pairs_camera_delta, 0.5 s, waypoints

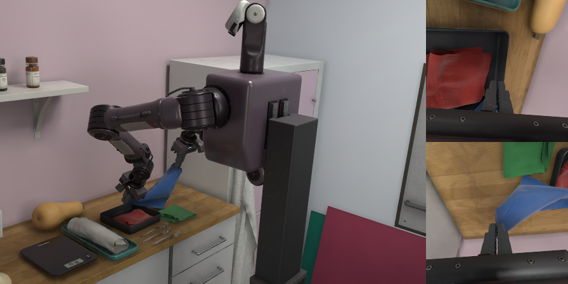R -149 95 1978, -34 80 49, -64 18 -75, 2. L -344 227 1832, -43 62 65, -60 -74 31, 2. Base. Camera 1708, 6 -96 -27

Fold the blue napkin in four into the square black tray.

R: position x=-8 y=-4 z=-22 rotation rx=-0.1 ry=+0.0 rz=+0.0 grip=+1 | L: position x=-9 y=+16 z=-8 rotation rx=-2.0 ry=+0.5 rz=-2.3 grip=+1 | base forward=+0 left=+0 turn_left=+0.0
